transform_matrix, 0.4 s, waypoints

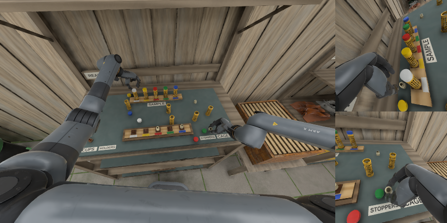R 434 -226 61, 8 48 -87, 93 -34 -10, 4, tips 16 31 123, 25 60 126, 6 44 69, -13 40 61. L 718 269 102, -1 -1 -100, -64 77 0, 30, tips 17 -24 123, 26 -70 124, 6 -70 125, -13 -40 67. Base. Head 3 53. Camera 124 4 621, 60 3 -80, 5 -100 0
right matrix: 0.349 0.934 0.080 0.434 0.808 -0.343 0.479 -0.226 0.475 -0.103 -0.874 0.061; gripper: 0.004; thumb: 0.016 0.031 0.123; index: 0.025 0.060 0.126; middle: 0.006 0.044 0.069; ring: -0.013 0.040 0.061
left matrix: -0.768 -0.640 -0.008 0.718 -0.640 0.769 -0.008 0.269 0.011 -0.001 -1.000 0.102; gripper: 0.030; thumb: 0.017 -0.024 0.123; index: 0.026 -0.070 0.124; middle: 0.006 -0.070 0.125; ring: -0.013 -0.040 0.067
base: 0.000 0.000 0.000
head: 0.054 0.924

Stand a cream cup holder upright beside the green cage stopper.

right matrix: 0.352 0.935 0.039 0.433 0.912 -0.352 0.211 -0.234 0.211 -0.039 -0.977 0.065; gripper: 0.000; thumb: 0.018 0.039 0.122; index: 0.024 0.052 0.123; middle: 0.006 0.044 0.066; ring: -0.013 0.041 0.059
left matrix: -0.769 -0.640 -0.009 0.718 -0.640 0.769 -0.008 0.269 0.012 0.000 -1.000 0.102; middle: 0.006 -0.071 0.124
head: 0.057 0.924
